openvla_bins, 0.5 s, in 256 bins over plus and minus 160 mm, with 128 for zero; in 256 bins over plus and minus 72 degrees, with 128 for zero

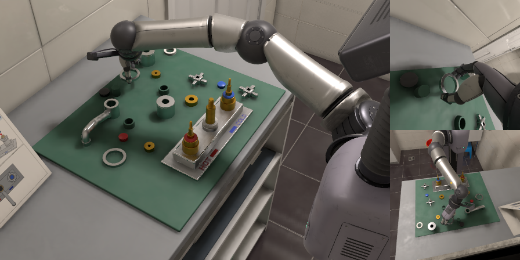R -173 -152 1231, -1 70 71, -5 -71 70, 47, tips 13 10 104, 20 70 105, 5 70 105, -8 35 48. Camera 815, 1 -70 -71

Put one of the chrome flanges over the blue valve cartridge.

138 126 118 128 128 128 102 128 128 128 128 128 128 128 128 128 128 129 127
